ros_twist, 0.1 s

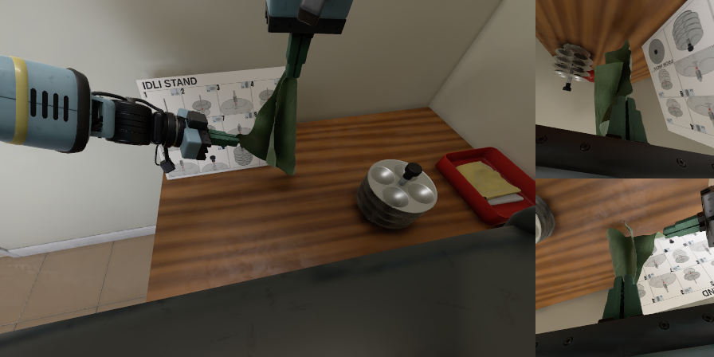R 525 -136 378, 18 5 -98, 8 100 6, 2. L 538 -4 215, 18 -84 -51, 98 20 1, 2. Base. Camera 154 -14 566, 58 -12 -80, -20 -98 0

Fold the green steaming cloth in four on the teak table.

right_twist: {linear: {x: 0.002, y: 0.004, z: -0.024}, angular: {x: -0.05, y: 0.02, z: 0.66}}
right_gripper: {position: 0.004}
left_twist: {linear: {x: -0.001, y: 0.051, z: 0.030}, angular: {x: 0.36, y: 0.04, z: -0.11}}
left_gripper: {position: 0.000}
cmd_vel: {linear: {x: 0.000, y: 0.000}, angular: {z: 0.00}}
